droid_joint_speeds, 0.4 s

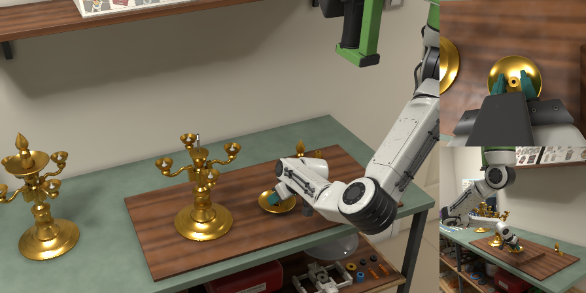R joints -121 60 122 110 -32 -40 -28, 636 269 42, 60 16 -79, 26 -97 0, 33. Torso joints 598. Base. Camera -475 847 1035, 79 -28 -54, -36 -93 -4

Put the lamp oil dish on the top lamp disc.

[0.00, -0.01, 0.00, -0.01, 0.01, 0.00, 0.00, 1.00, 0.000, 0.000, 0.000, 0.000]
